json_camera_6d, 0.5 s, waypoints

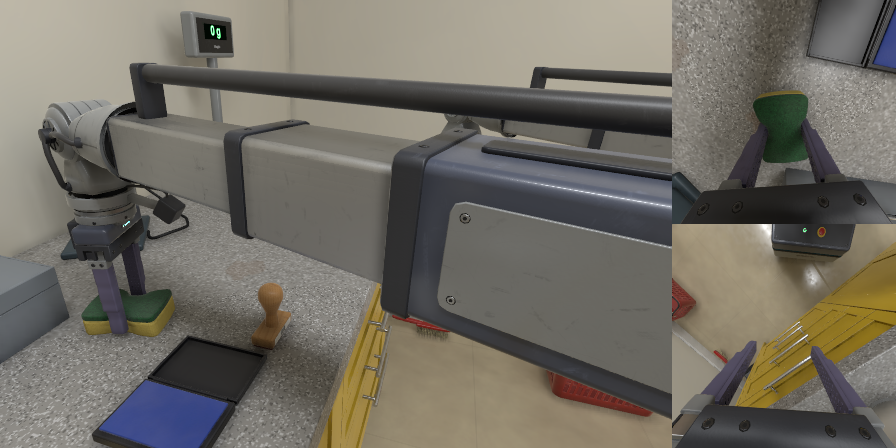R 230 3 804, -2 91 40, -88 17 -45, 80. L -276 116 518, -2 91 41, -1 41 -91, 45. Camera 341, 2 -91 -40
{"right": {"position": [0.230, 0.003, 0.804], "rotation": [0.479, 0.365, -0.798, -0.878, 0.174, -0.446], "gripper": 0.080}, "left": {"position": [-0.276, 0.116, 0.518], "rotation": [1.000, 0.027, -0.003, -0.013, 0.410, -0.912], "gripper": 0.045}}

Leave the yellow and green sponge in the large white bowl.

{"right": {"position": [0.230, 0.002, 0.804], "rotation": [0.479, 0.366, -0.798, -0.878, 0.174, -0.447], "gripper": 0.080}, "left": {"position": [-0.275, 0.121, 0.506], "rotation": [1.000, 0.027, -0.002, -0.012, 0.403, -0.915], "gripper": 0.043}}
